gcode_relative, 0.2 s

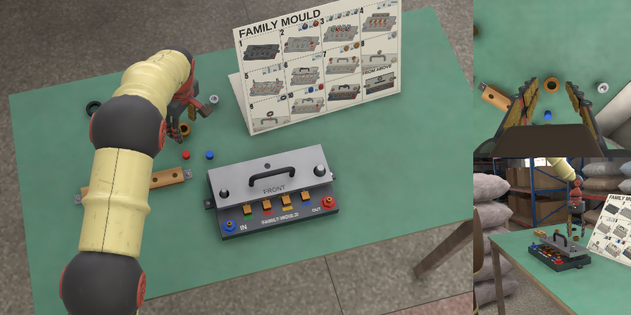R 558 -438 45, 0 1 -100, 35 -94 -1, 59. Base. Camera -99 -149 1433, 33 -23 -91, -56 -83 1

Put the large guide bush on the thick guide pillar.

G91 G1 X0.0 Y-0.2 Z-4.8
